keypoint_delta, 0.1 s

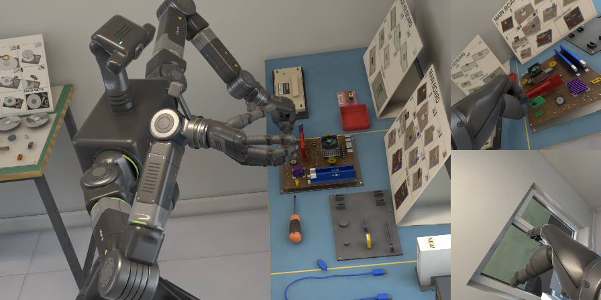R -23 783 1127, 97 -1 26, 26 5 -96, 96, tips 15 -12 123, 21 106 124, 4 106 125, -13 107 122, -28 104 102. L -13 1332 1884, 10 100 -1, -99 10 -5, 0, tips 15 -40 124, 17 -51 125, 6 -45 63, -10 -43 56, -22 -42 51. Base. Camera 1435, -10 59 80, 99 16 0

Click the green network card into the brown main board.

R500500500500500500500500500 L494523511499499502499499502t501491497i502511496m500500500r500501500l500500500 B500500500
